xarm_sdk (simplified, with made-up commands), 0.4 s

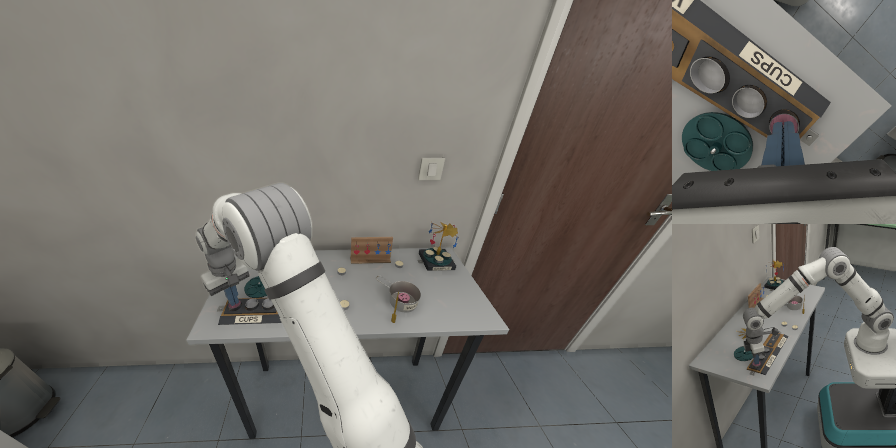R 613 182 37, 0 0 -100, -34 94 0, 1. Camera 6 114 625, 78 -34 -52, -40 -92 0
arm.set_servo_cartesian([613.4, 182.0, 36.7, -180.0, -0.2, -160.1])
arm.set_gripper_position(7)

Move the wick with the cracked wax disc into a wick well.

arm.set_servo_cartesian([613.1, 181.1, 53.4, -180.0, -0.1, -160.1])
arm.set_gripper_position(3)
